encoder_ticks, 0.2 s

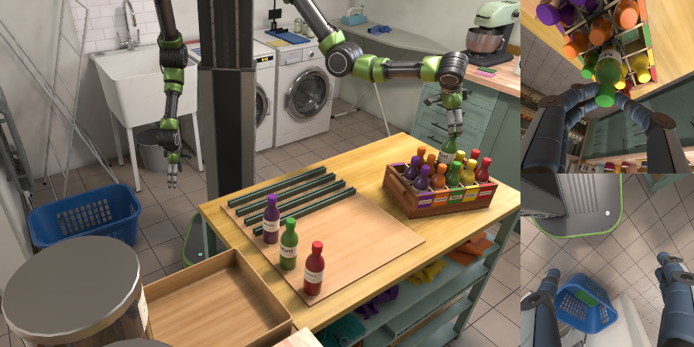R joints 3 -24 63 -2 -74 -2, 99 -223 696, 9 -1 -100, 100 -1 9, 126, tips 0 -75 146, 12 74 147, -12 74 147. L joints 56 40 64 -41 -99 -71, 384 810 1132, 13 28 -95, -97 24 -6, 17, tips 0 16 144, 12 -18 146, -12 -17 146. Torso joints 829. Base. Camera 1575 235 1731, -83 -4 -56, -6 100 1
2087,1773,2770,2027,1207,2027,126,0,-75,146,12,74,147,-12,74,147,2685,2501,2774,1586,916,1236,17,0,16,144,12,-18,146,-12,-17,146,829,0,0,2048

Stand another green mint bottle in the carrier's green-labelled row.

2091,1773,2769,2026,1208,2025,126,0,-75,146,12,74,147,-12,74,147,2685,2492,2726,1591,961,1274,2,0,-4,135,12,2,138,-12,1,139,829,0,0,2048
